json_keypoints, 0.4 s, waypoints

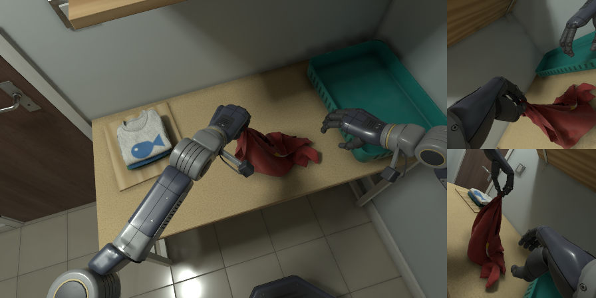R 537 -208 1018, 33 21 -92, 77 49 40, 48, tips 15 15 124, 21 78 125, 4 78 125, -13 79 121, -27 81 109. L 616 30 1061, 30 -25 -92, -65 65 -39, 0, tips 15 -47 121, 21 -59 125, 4 -57 125, -12 -54 121, -27 -56 109. Base. Camera 243 125 1687, 46 -5 -88, -26 -96 -9
{"right": {"points": [496.6, -233.4, 1127.8, 510.6, -224.4, 1004.2, 563.0, -190.8, 1031.1], "thumb": [14.9, 15.4, 124.1], "index": [21.2, 78.0, 125.1], "middle": [3.6, 78.4, 125.1], "ring": [-12.6, 78.9, 121.3], "little": [-27.5, 80.6, 109.3]}, "left": {"points": [580.6, 60.2, 1171.9, 609.6, 36.9, 1057.4, 622.7, 23.8, 1065.1], "thumb": [15.2, -46.8, 121.0], "index": [20.7, -59.3, 125.3], "middle": [4.0, -57.4, 124.7], "ring": [-12.4, -53.9, 121.4], "little": [-27.4, -55.8, 109.2]}, "base": [0.0, 0.0, 0.000]}

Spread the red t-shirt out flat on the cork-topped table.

{"right": {"points": [493.7, -240.5, 1128.2, 511.6, -227.5, 1005.2, 562.2, -191.5, 1035.9], "thumb": [14.9, 14.4, 124.1], "index": [21.1, 78.1, 125.1], "middle": [3.6, 78.6, 125.1], "ring": [-12.6, 79.9, 121.3], "little": [-27.4, 80.7, 109.3]}, "left": {"points": [569.4, 50.0, 1212.0, 610.0, 23.3, 1101.8, 624.4, 12.7, 1111.5], "thumb": [17.6, -61.7, 114.0], "index": [20.2, -46.8, 120.9], "middle": [4.6, -52.9, 122.8], "ring": [-12.4, -53.8, 121.4], "little": [-27.4, -56.4, 109.2]}}
